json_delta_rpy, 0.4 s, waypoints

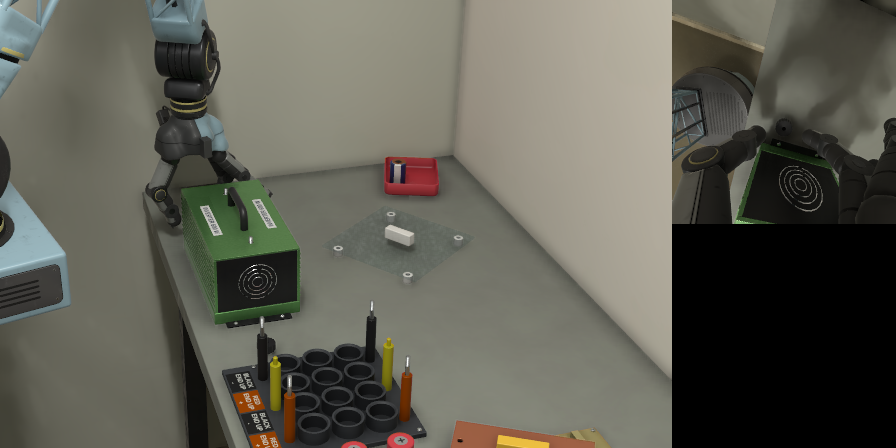R 500 230 47, 0 0 -100, 100 3 0, 48, tips 0 -37 176, 30 124 157, 0 35 178, -30 123 159. Base. Camera -179 -1329 922, 46 75 -47, 86 -52 2

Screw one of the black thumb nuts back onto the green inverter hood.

{"arm": {"position": {"x": 1.1, "y": -0.6, "z": -21.4}, "grip": 0.13, "thumb": {"thumb_x": 0.0, "thumb_y": 15.6, "thumb_z": 0.0}, "index": {"index_x": 0.0, "index_y": -0.4, "index_z": 0.7}, "middle": {"middle_x": 0.0, "middle_y": -15.1, "middle_z": 0.0}, "ring": {"ring_x": 0.0, "ring_y": 2.5, "ring_z": -2.5}}, "base": {"forward": -0.1, "left": 0.0, "turn_left": 0.0}}
